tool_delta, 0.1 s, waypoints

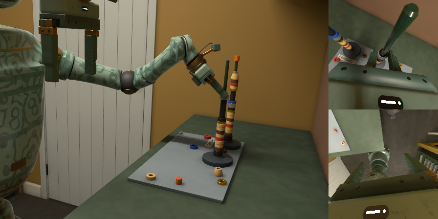R -159 68 534, 0 100 0, -28 0 -96, 110. L 210 174 985, 72 69 -9, -12 0 -99, 29. Base. Camera 428, 1 24 97, 100 -6 0

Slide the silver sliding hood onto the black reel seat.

R500500500 L498500503501501500489 B500500500
